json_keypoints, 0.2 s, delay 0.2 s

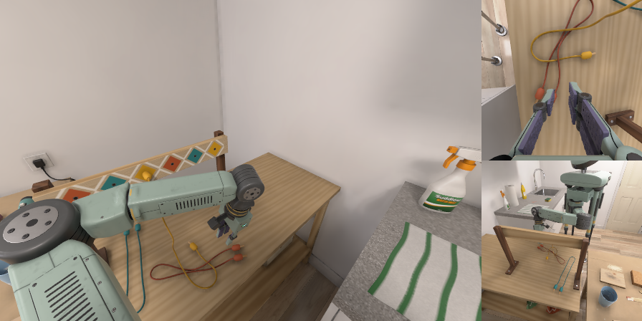R 592 -147 856, 20 18 -96, 94 23 24, 25. Base. Camera 238 -37 1359, 78 -35 -51, -41 -91 0
{"arm": {"points": [567.6, -168.4, 971.1, 570.7, -152.0, 850.2, 613.0, -141.7, 861.0]}, "base": [0.0, 0.0, 0.000]}

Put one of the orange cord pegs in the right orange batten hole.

{"arm": {"points": [549.3, -197.0, 933.7, 560.3, -176.3, 813.9, 603.5, -176.9, 826.2]}}
